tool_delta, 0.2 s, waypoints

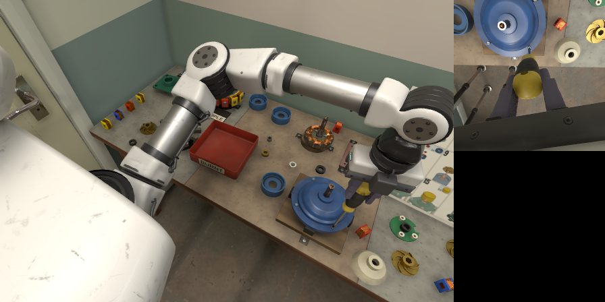R 273 470 266, -1 100 0, 95 1 -31, 30. Base. Camera 1499, 0 77 63, 100 1 0

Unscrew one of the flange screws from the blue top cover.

R500501504500500440490 B500500500
